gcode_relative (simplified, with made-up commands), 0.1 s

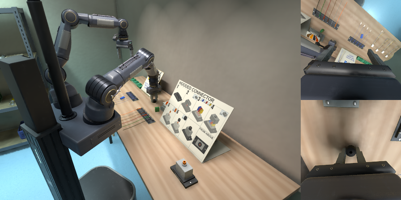R 624 -95 18, 0 0 -100, -93 36 0, 30. L 510 63 369, 0 0 -100, 0 100 0, 110. Base. Camera -399 -830 669, 71 54 -46, 59 -81 -4

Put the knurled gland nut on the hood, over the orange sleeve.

T1 G91 G1 X-0.1 Y0.0 Z3.0 A0.0 B0.0 C0.0 S1.2
